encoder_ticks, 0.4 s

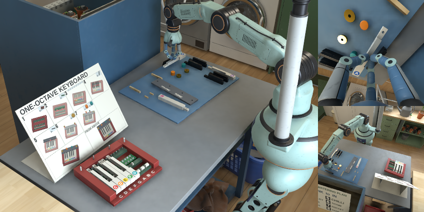R joints 15 70 35 1 71 -10, 679 -178 71, 0 0 -100, 100 -8 0, 1, tips 0 -13 146, 5 3 146, -5 3 146. Torso joints 320. Base. Camera -393 1410 1140, 48 -66 -59, -80 -59 1
2213,2840,2449,2059,2861,1933,1,0,-13,146,5,3,146,-5,3,146,320,0,0,2048

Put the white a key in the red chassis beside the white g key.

2155,2685,2706,2058,2760,2093,1,0,-1,140,-11,-6,135,10,-6,135,320,0,0,2048
